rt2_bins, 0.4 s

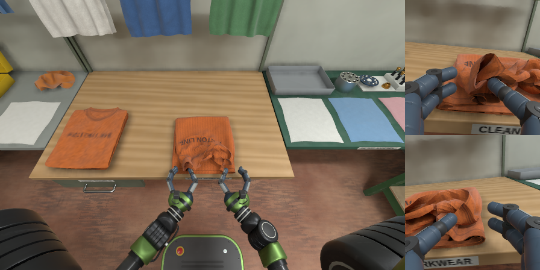R 394 -123 858, 100 1 -2, 0 -100 0, 39, tips 0 -29 145, 12 28 147, -12 27 147. L 397 80 855, 100 -1 2, -1 -100 0, 40, tips 0 29 146, 12 -28 147, -12 -28 147. Base. Head 0 55. Camera 102 0 1529, 57 0 -82, 0 -100 0

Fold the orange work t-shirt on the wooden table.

0 128 128 161 128 128 128 175 128 128 128 128 128 128 128 128 128 128 128 161 128 128 128 175 128 128 128 128 128 128 128 128 128 128 128 128 128 128
